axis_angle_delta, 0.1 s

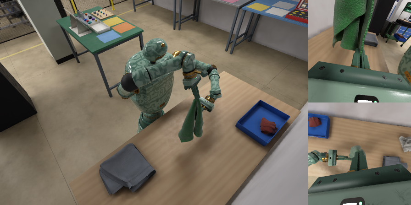R 493 -50 1299, 48 -1 -88, 27 -95 16, 2. L 458 36 1035, 2 -97 -22, -100 -2 0, 3. Base. Camera 838 -603 1975, -53 40 -75, 66 75 -6

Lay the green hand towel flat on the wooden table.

right position: 0.0 -0.1 0.0; rotation: 0.70 0.04 -0.71 0.7; gripper: 0.1
left position: 0.1 0.3 0.3; rotation: 1.00 0.03 0.00 1.0; gripper: 0.0
base: 0.0 0.0 0.0
